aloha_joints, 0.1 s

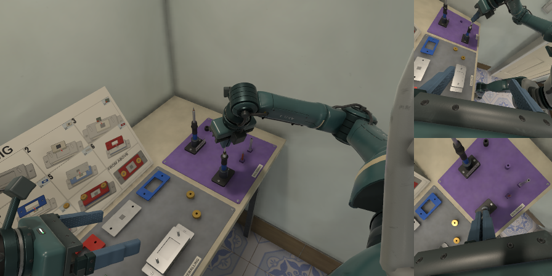R joints 38 62 -31 117 -125 102 -113, 449 -365 158, 28 -18 -94, -53 -85 1, 2. L joints 62 30 -44 92 -68 88 -30, 445 31 282, -27 -79 -55, -94 11 31, 110. Torso joints 401. Base. Camera 196 122 693, 40 -61 -69, -84 -54 0
[1.087, 0.515, -0.761, 1.601, -1.188, 1.528, -0.517, 1.00, 0.669, 1.079, -0.541, 2.036, -2.180, 1.785, -1.974, 0.02, 0.401, 0.000, 0.000, 0.000]

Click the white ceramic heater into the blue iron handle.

[1.087, 0.515, -0.761, 1.601, -1.188, 1.528, -0.517, 1.00, 0.665, 1.079, -0.543, 2.036, -2.183, 1.780, -1.973, 0.00, 0.401, 0.000, 0.000, 0.000]
